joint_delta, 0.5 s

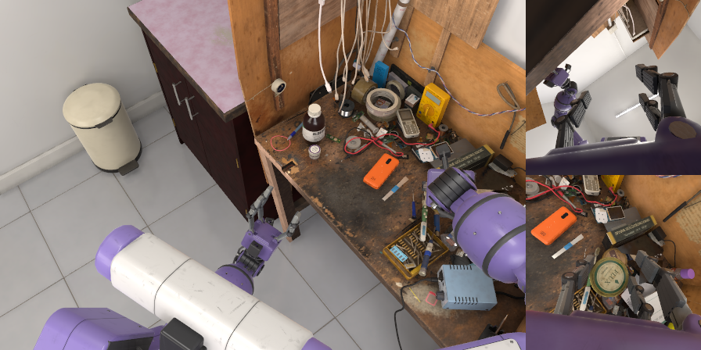R joints 142 105 -116 111 -114 54 47, 663 -433 124, 55 -19 -81, -7 -98 18, 71. L joints 58 0 -2 45 -14 90 0, 611 -37 25, 30 -34 89, 40 90 20, 88. Torso joints 283. Camera 14 -158 1107, 53 14 -83, 16 -98 -6

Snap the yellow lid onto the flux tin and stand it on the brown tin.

R470451477415514431482475 L500500500501500500500500
